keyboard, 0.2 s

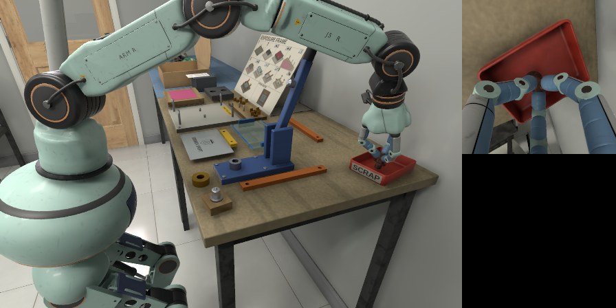R 367 323 578, 25 95 18, 88 -15 -45, 8, tips 0 -11 145, 10 6 145, -11 6 145. Base. Camera 374, -1 48 88, 100 3 0

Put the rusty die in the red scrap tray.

> f6 z17
